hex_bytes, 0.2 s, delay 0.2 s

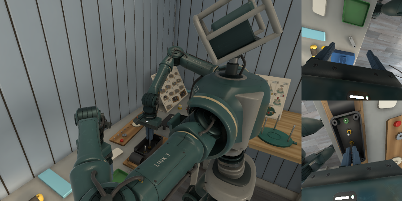R -1 553 727, 0 100 0, -85 0 53, 7. L -173 466 426, 1 100 0, 85 0 -53, 99. Base. Camera 1494, 0 43 90, 100 -1 0

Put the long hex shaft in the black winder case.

7FF80180F800800800FFF8008008008008008001AA800800800
